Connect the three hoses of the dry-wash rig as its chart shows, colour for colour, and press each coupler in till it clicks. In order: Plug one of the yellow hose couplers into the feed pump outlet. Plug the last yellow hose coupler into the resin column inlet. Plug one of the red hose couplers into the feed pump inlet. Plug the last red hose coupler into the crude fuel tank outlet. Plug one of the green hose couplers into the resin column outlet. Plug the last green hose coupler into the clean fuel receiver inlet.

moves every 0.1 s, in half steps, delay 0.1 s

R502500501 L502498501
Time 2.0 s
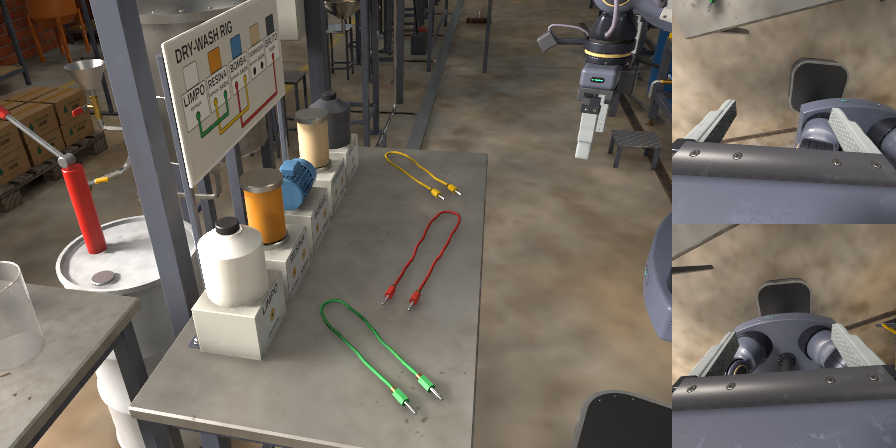C531 R639582535500600500551500586110e707553561 L596594462500600500551500586110e663556427

B503502502
B511507508
B522514517
R494500498 B532520526
R494500498 B542526533
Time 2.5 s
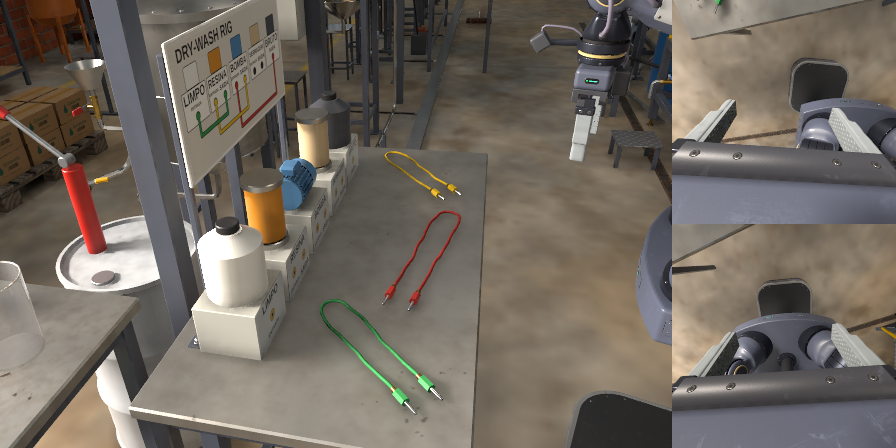C531 R632582533500600500548500588110e701553561 L591593459500600500548500588110e659556426

B548531538
B553535541
B554536543
B556536544
B553535542
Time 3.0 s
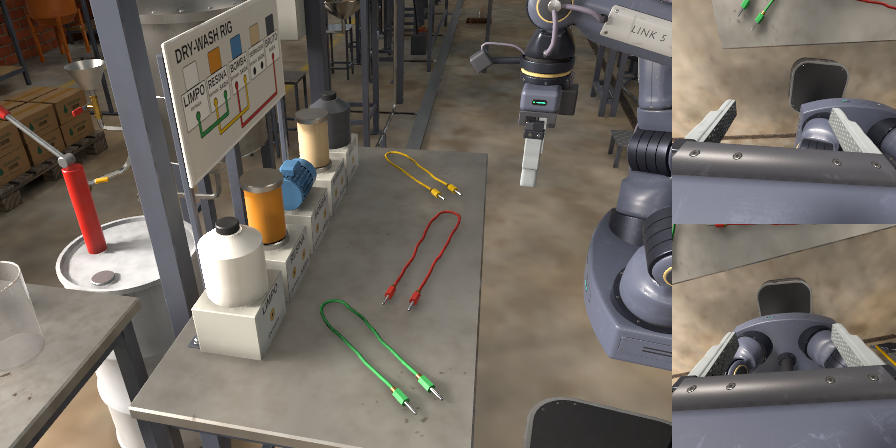C531 R591582518500600500534500594110e652553556 L562594438500600500533500594110e634556416

B549532538
L506498500 B542527533
B532520525
B522514518
B511507509
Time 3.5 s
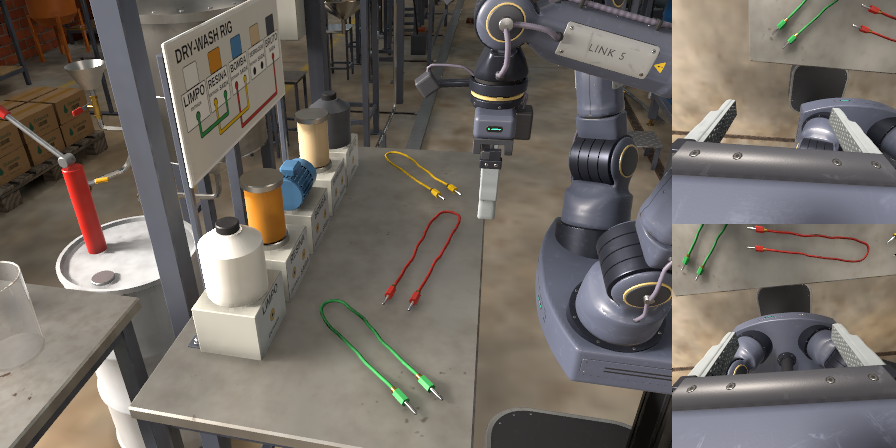C531 R565582504500600500523500597110e623553549 L545594421500600500523500597110e620556407

hold
hold
hold
hold
hold
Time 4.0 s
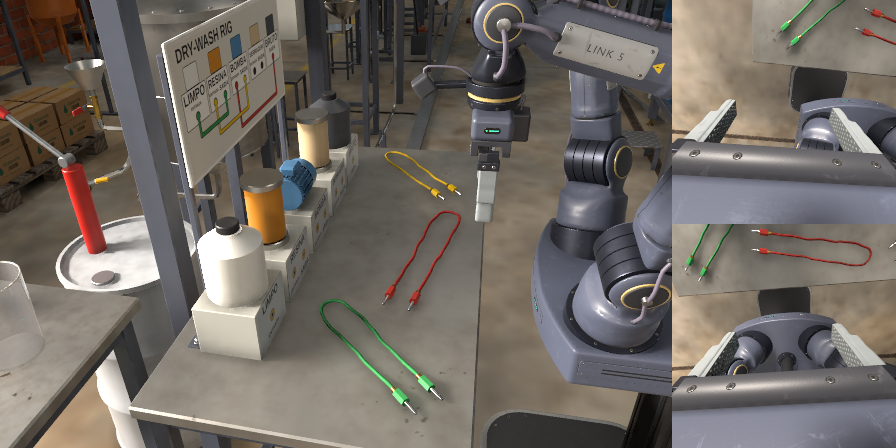C531 R564582503500600500523500597110e621553548 L545593421500600500522500597110e619556407

hold
hold
R503508511499494502460
R504520524501488502460
R505534541501480504460
R507544556500472506460
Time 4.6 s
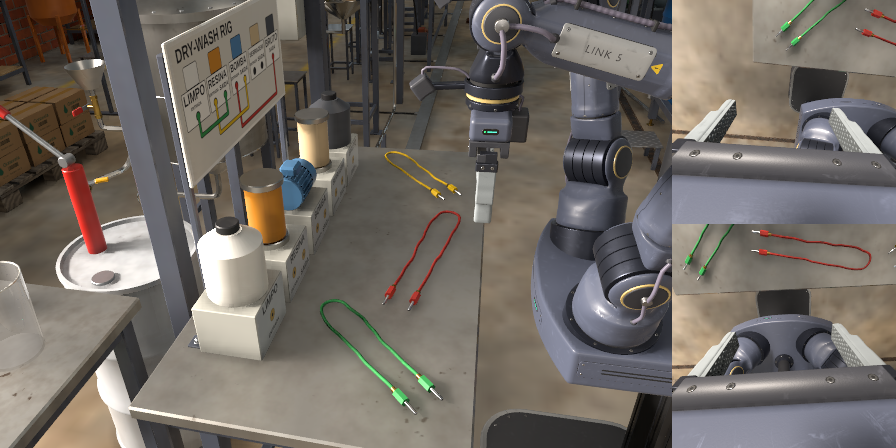C531 R564585506499600501517500599099e624553552 L545594421500600500522500597110e619556407

R506550564500466508460
R505554568500464508460
R506554566500464508469
R506556566500464508500
R506556566500464508500
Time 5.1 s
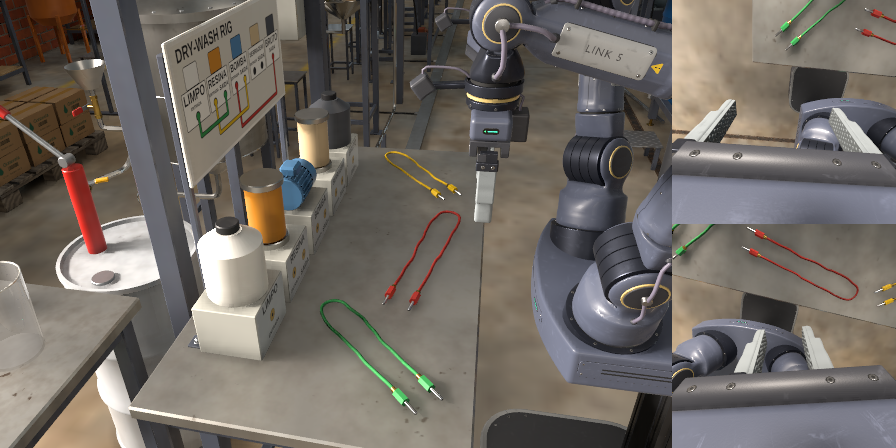C531 R565599523492600498486500599032e639555561 L545594421500600500522500597110e619556407

R506554566500464508500
R506554566498464508500
R508556567498464508500
R508558567496464507500
R506556564496464507500
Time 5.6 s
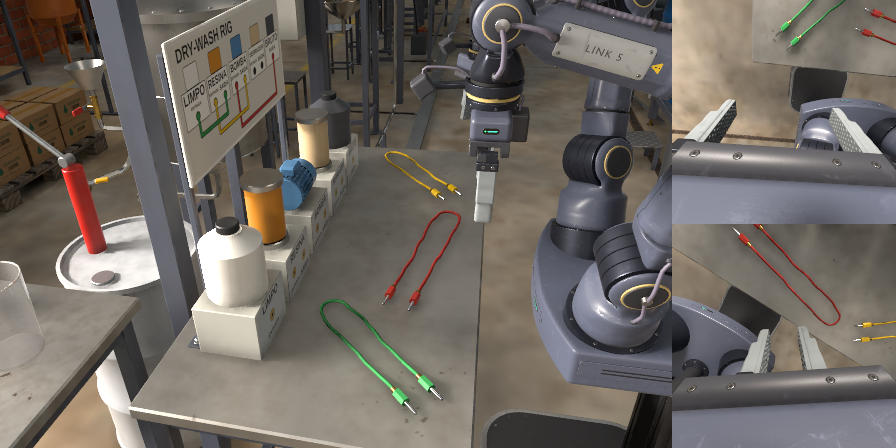C531 R566614541487599493454500589032e650558565 L545594421500600500522500597110e619556407

R506556564496462507500
R507554562496464507500
R507554562496464507500
R508556565496464507500
R508556565494464507500
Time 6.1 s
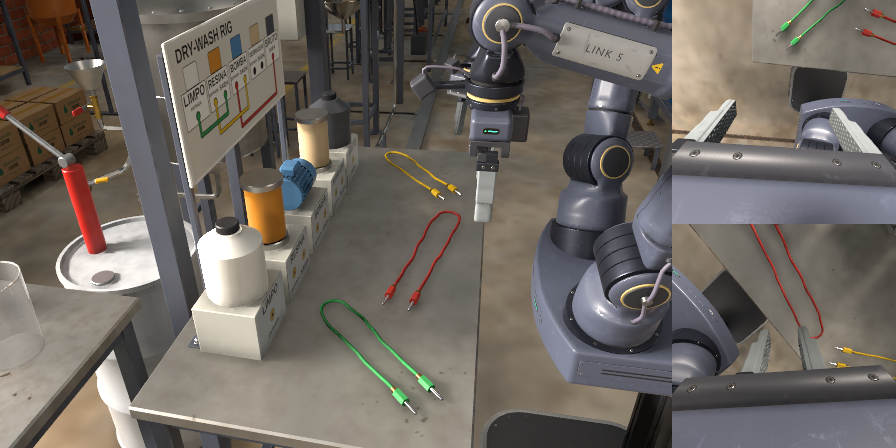C531 R567630558485597483427500569032e653558564 L545593421500600500522500597110e619556407

R508556565494464505500
R507554562494464505500
R508556565494462505500
R508556565494462505500
R510556565494462505500
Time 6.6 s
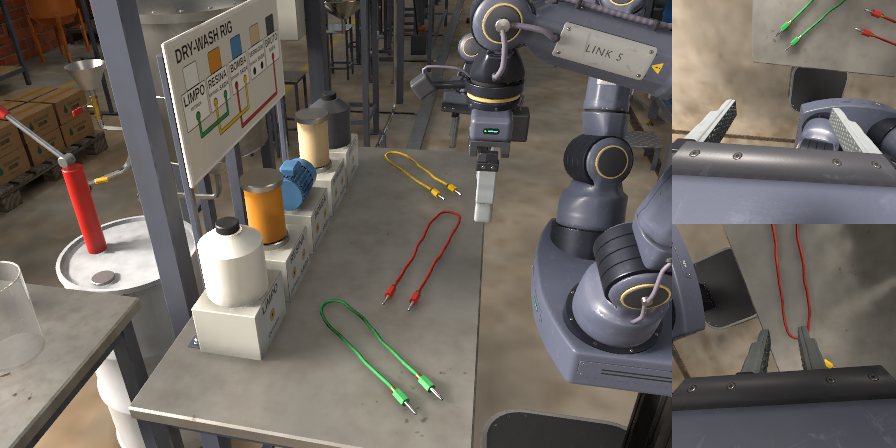C531 R569645575488595472409501541032e639555563 L545593421500600500522500597110e619556407

R510556565493464504500
R511556563493464502500
R511556563493464502500
R511556563493462502500
R510556565494462500500
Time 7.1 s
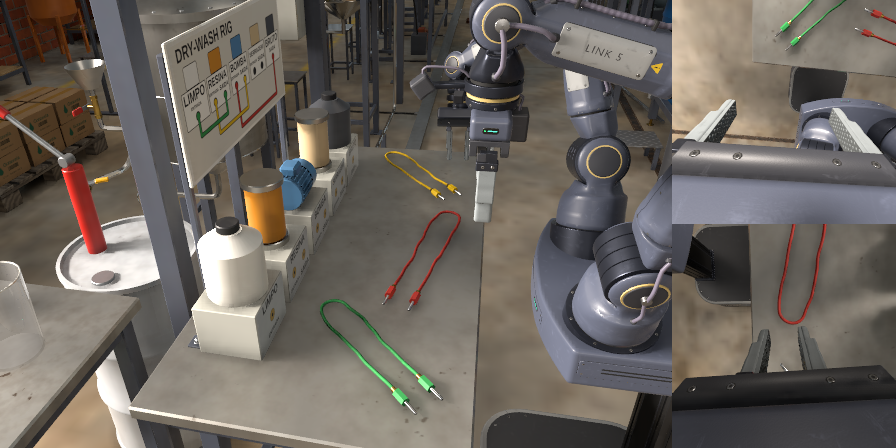C531 R571660592497593463400500510032e615561569 L545594421500600500522500597110e619556407

R512556566494462500500e422552546
R512556566492464500500
R513556564492464500500
R511552562494466500500e464562558
R512548558494468498500e483560560
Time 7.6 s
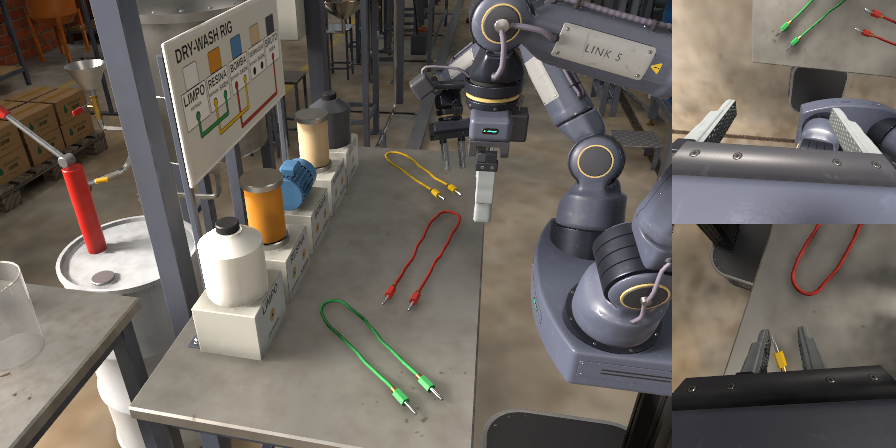C531 R574675609511590457403500476032e598576583 L545593421500600500522500597110e619556407

R510538545496476499500e494548548
R508526531498482499500e502534536
R504510516e505516518
Re504506507
hold
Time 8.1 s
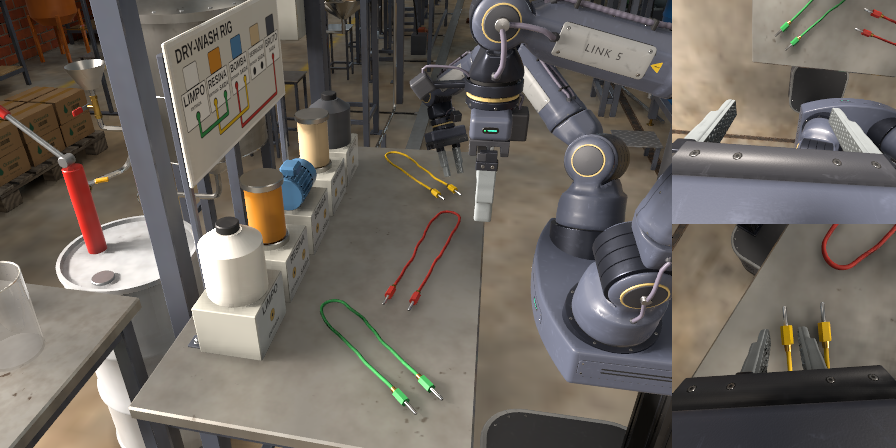C531 R575682618519588457408500460032e598584591 L545593421500600500522500597110e619556407

R501498498
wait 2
R503498497
hold
R501498496
R501498498
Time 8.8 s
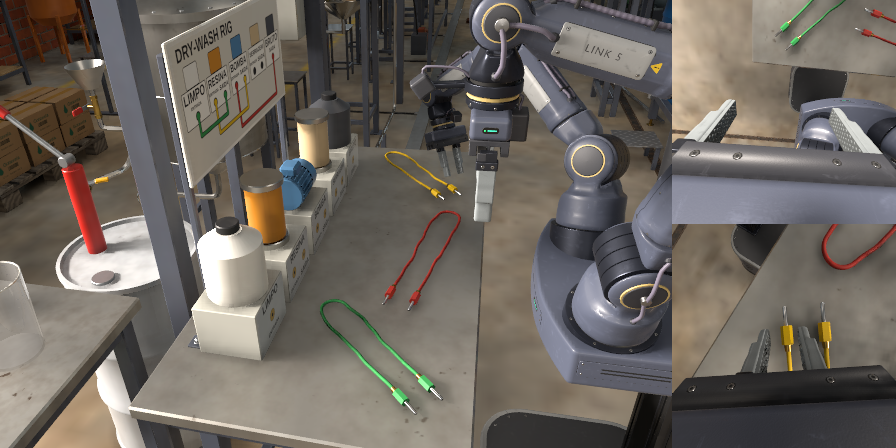C531 R575682618519588457408500460032e598583590 L545593421500600500522500597110e619556407

hold
hold
R501514498500498500500
R498530499
R498540499500498500500
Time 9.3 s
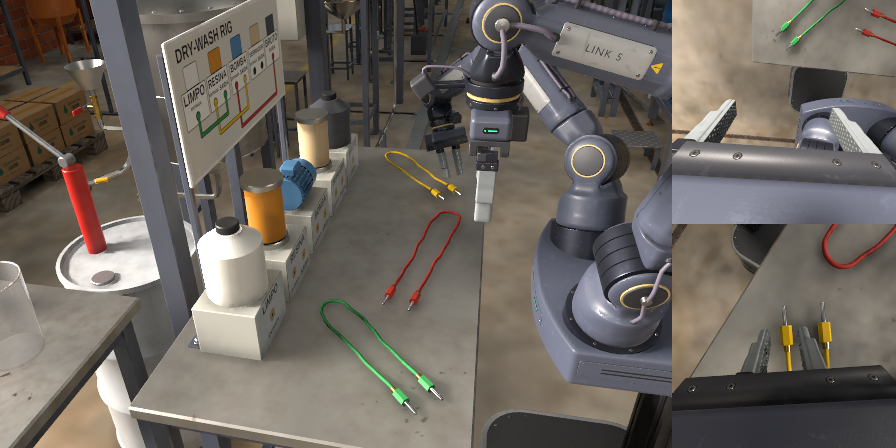C531 R575684618519588457408500460032e598584591 L545593421500600500522500597110e619556407

R500542500e495524517
R501534498e499520516
R500526500
R501514498
hold
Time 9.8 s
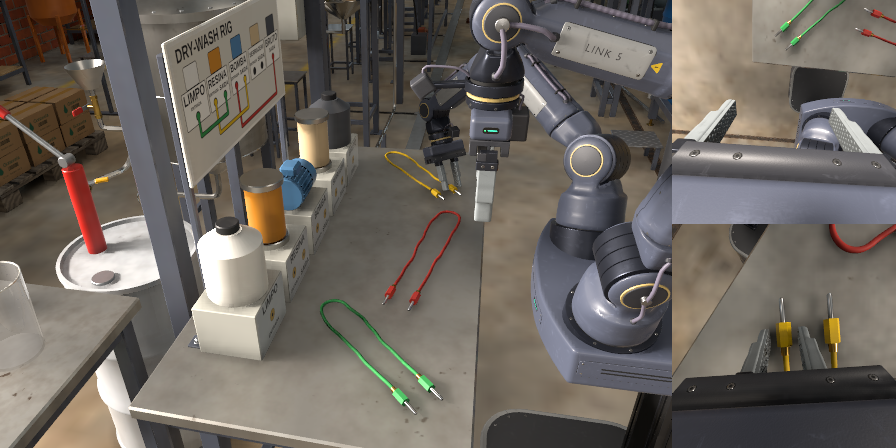C531 R574694618519588457409500459032e596590595 L545593421500600500522500597110e619556407

hold
R502498501500500500468
hold
hold
R501498498
hold
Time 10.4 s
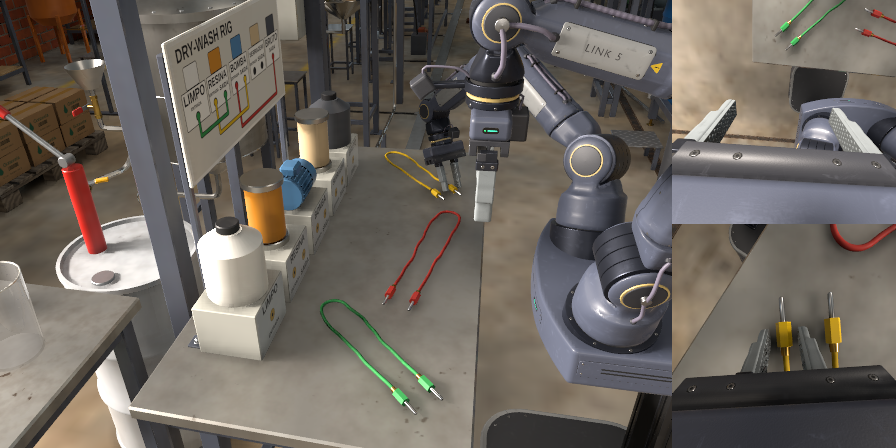C531 R575694618519588457409500459022e596590595 L545593421500600500522500597110e619556407

hold
R502494499
R502482499e512492501
R499466498e524484503
R492454491500510500500e533476501
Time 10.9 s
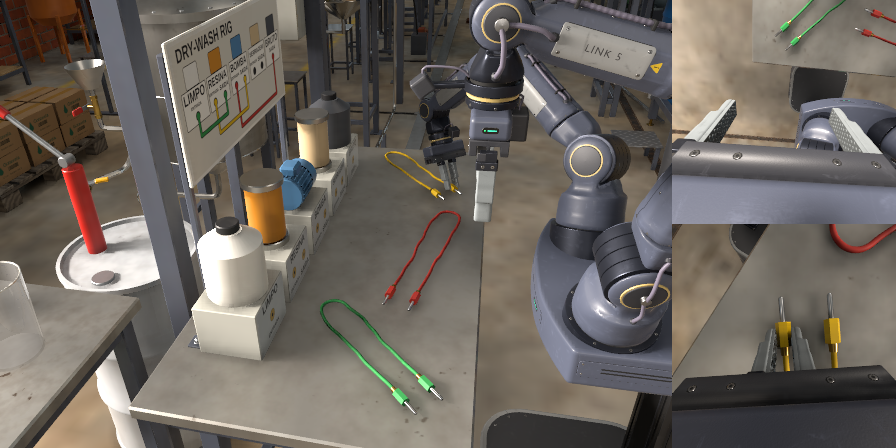C531 R574692618519588457409500459016e599588595 L545594421500600500522500597110e619556407

R484450485500518500500e530474496
R484458485500520500500
R487470486498516499500
R492484491
hold
